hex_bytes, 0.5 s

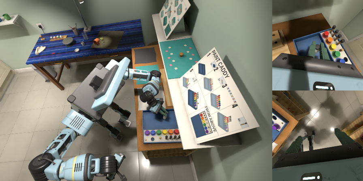R -213 893 35, 0 100 0, -49 0 -87, 110. L 108 968 389, 66 65 -39, -53 3 -85, 15. Base. Camera 1127, -10 84 53, 99 12 0

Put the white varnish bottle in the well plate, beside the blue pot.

800800800800800800000745C53638696814938E9F800800800
